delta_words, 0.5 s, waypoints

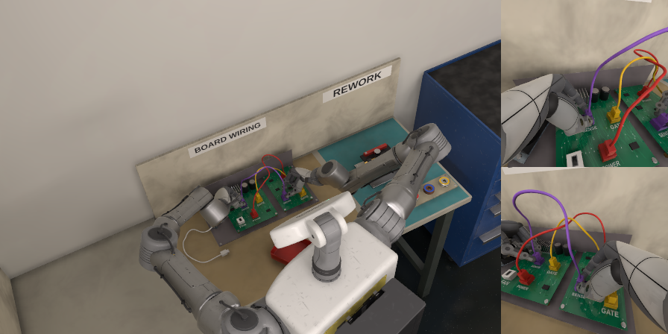R -24 1643 1271, -54 81 -22, -41 -2 91, 1, tips 17 39 133, 18 64 135, 7 49 68, -11 47 60. L -192 1643 1245, 51 81 28, 45 2 -89, 2, tips 16 -38 133, 18 -63 135, 7 -48 67, -11 -46 60. Base. Camera 1690, -7 76 65, 100 10 0

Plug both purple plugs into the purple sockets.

R up 3 away 1 tipaway 0 close 1t505536482i506464481m500500500r500500500 L left 1 up 2 away 1 tipnear 1 close 2t504464483i506535480m500500500r500501501 B500500500
